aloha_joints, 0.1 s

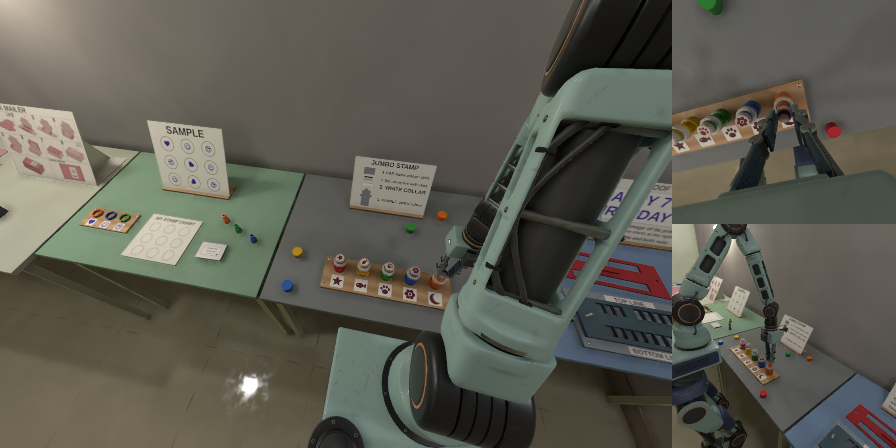R joints 3 29 -19 134 29 20 -47, 349 -114 118, 0 0 -100, 1 -100 0, 25. Torso joints 405. Base. Camera -9 149 772, 57 11 -81, 19 -98 0
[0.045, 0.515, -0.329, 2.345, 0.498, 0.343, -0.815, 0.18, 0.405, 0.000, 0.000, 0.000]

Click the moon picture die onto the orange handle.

[0.056, 0.527, -0.317, 2.342, 0.505, 0.332, -0.822, 0.00, 0.405, 0.000, 0.000, 0.000]
